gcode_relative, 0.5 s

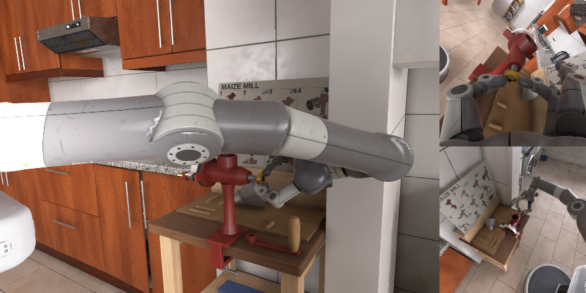R 634 -209 169, -8 95 -30, 75 26 61, 20, tips 0 -24 158, 30 94 177, 0 19 160, -30 95 176. Base. Camera 10 -628 389, 73 66 -18, 66 -75 -4

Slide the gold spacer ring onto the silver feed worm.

G91 G1 X-0.8 Y2.1 Z-0.3 A0.0 B0.0 C0.0 S4.5
